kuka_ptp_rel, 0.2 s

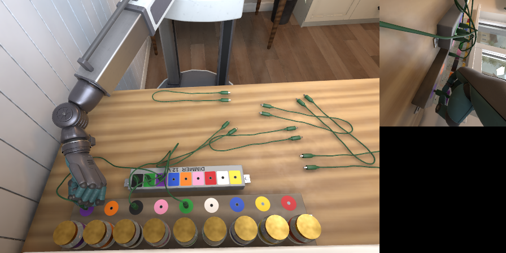R joints 19 76 218 73 -42 -160, 883 -164 51, 85 -25 -46, 29 96 0, 0, tips 17 37 104, 19 57 103, 7 32 69, -8 29 64, -17 31 56. Torso joints 609. Base. Camera 964 145 582, -55 -11 -83, -13 99 -5

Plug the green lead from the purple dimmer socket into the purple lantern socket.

PTP_REL {A1 -0.02, A2 -0.11, A3 0.4, A4 0.12, A5 0.05, A6 -0.15}
GRIP(0.5)
SET_thumb({thumb_x 0.2, thumb_y 2.1, thumb_z -1.7})
SET_index({index_x 0.2, index_y -2.1, index_z -2.0})
